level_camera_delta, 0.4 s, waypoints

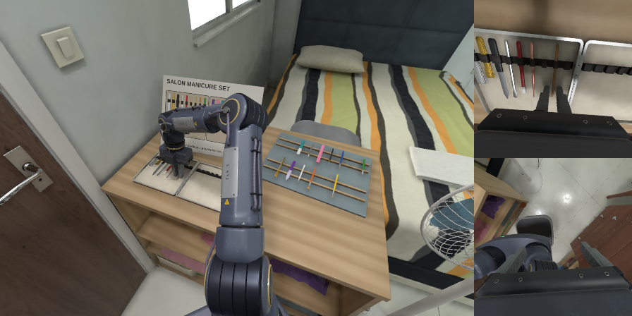R 349 338 -218, 0 100 0, 39 0 -92, 110. L -224 640 568, -6 99 -15, 93 0 -37, 14. Base. Head 67 44. Camera 660, 0 70 71, 100 0 0

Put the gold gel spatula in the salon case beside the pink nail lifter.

R500500500500500500500 L500497500500500500495 B500500500
